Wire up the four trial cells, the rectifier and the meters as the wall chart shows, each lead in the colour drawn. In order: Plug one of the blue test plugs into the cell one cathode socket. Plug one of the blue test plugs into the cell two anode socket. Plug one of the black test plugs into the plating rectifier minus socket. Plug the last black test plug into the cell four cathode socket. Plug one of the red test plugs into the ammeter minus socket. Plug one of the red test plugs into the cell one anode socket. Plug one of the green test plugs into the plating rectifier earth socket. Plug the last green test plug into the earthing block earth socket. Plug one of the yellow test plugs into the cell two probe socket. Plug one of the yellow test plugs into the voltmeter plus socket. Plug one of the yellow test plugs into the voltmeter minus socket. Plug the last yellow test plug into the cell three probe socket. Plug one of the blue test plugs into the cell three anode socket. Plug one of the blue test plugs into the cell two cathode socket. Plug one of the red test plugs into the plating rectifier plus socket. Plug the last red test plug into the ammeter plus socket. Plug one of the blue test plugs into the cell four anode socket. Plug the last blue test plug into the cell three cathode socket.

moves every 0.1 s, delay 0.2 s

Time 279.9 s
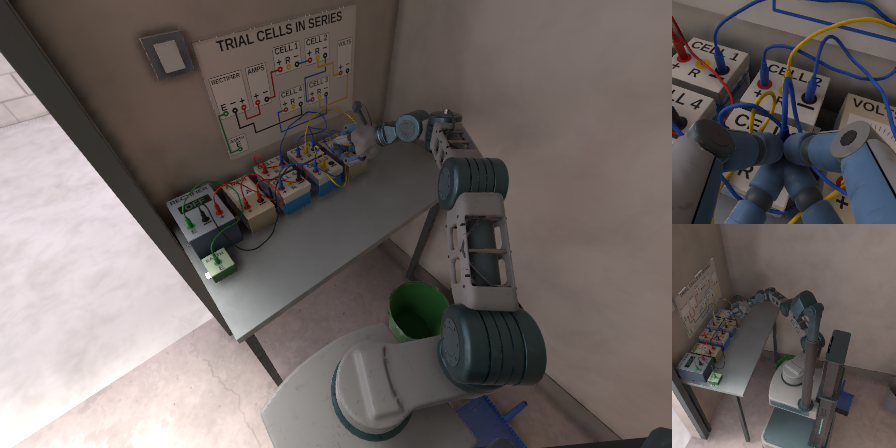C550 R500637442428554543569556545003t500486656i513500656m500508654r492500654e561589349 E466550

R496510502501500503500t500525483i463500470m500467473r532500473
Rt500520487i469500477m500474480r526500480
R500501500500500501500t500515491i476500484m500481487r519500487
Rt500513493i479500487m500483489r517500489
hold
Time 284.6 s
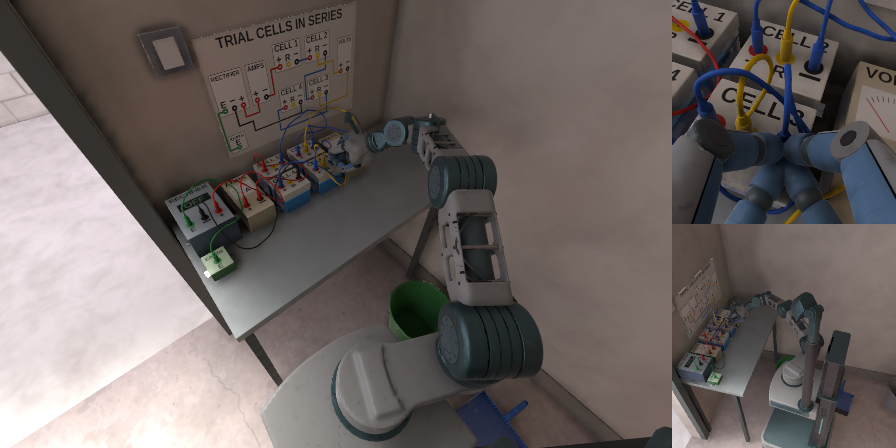C550 R499646443436564542576550541003t500486656i513500656m500508654r492500654e557589352 E466550

Rt500510494i484500489m500489492r511500492
Rt500497501i503500500m500508502r492500502
Rt500495502i506500501m500510503r490500503
Rt500495502i507500502
R499499500t500495502r495500502
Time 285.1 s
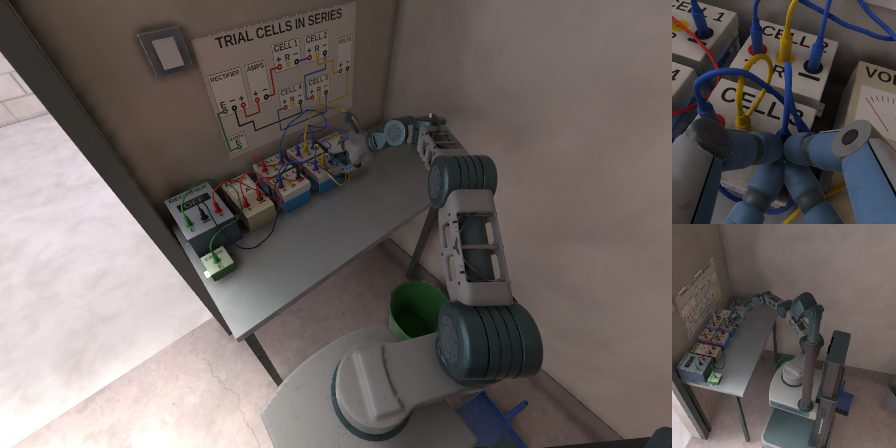C550 R499646443436564542576550540009t500485656i514500656m500512655r488500655e557589351 E466550

R499499500i502500501
R499498500t500499500r497500501
R499497500t500501500
R501496499t500499500i502500500m500503501r496500501
R506494496m500503500e504500496
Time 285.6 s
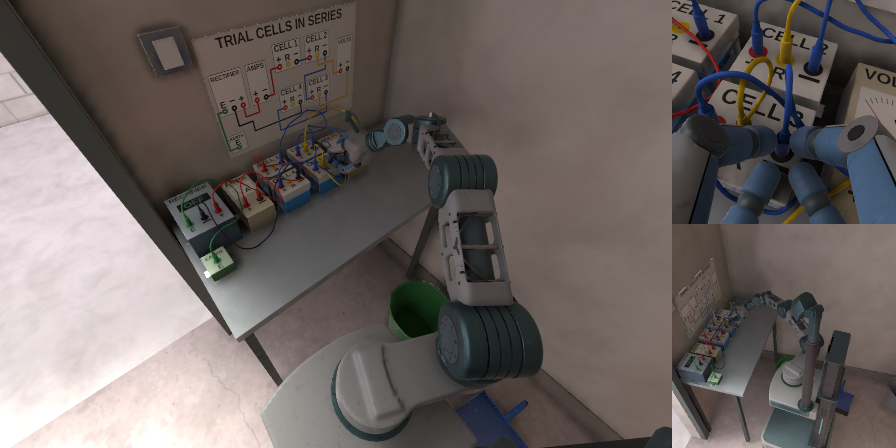C550 R499645443436564542576550541020t500480658i519500658m500519657r482500657e557589351 E466550

R512492493500500499500r498500500
R517487490501499498500
R520481488502497496500t500495499i505500500m500505500r495500500
R524474486503495493500t500483499i517500500m500517500r483500500
R528469485504493490500t500493500i505500500m500505500r495500500
